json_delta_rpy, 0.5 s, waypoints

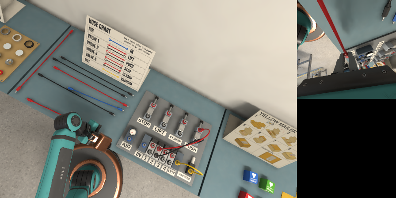R 342 87 79, 24 -56 -80, 97 22 13, 14. Base. Camera 369 -26 961, 33 9 -94, 68 -72 17

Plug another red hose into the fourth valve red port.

{"arm": {"position": {"x": 25.7, "y": -71.2, "z": 37.8}, "rotation": {"roll": 27.2, "pitch": -19.5, "yaw": -21.5}, "grip": 0.00}, "base": {"forward": -0.3, "left": 0.3, "turn_left": 0.0}}
